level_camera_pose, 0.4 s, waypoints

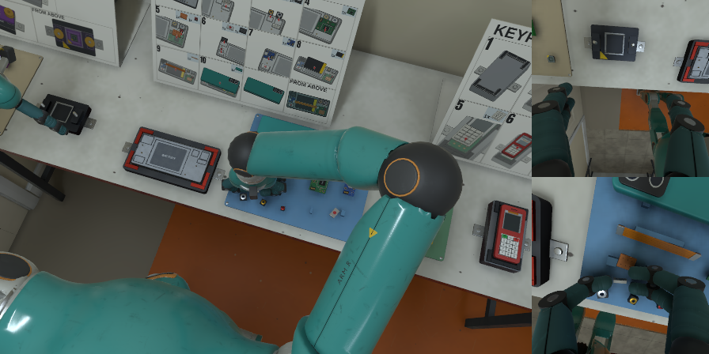R -33 935 298, 1 100 7, 100 -1 4, 19, tips 0 -19 130, 12 18 131, -12 18 131. L -472 804 399, 1 100 0, 96 -1 -29, 126, tips 0 75 145, 12 -74 147, -12 -74 147. Base. Camera 1794, -1 94 33, 100 1 0
R492734325501600507600499504019t500500500i500500500m500500500 L382701350501600500596499471126t500500500i500500500m500500500 B500500500

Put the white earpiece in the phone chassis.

R492734325502600507600498504008t500505500i500493500m500493500 L382701350500600500596500471126
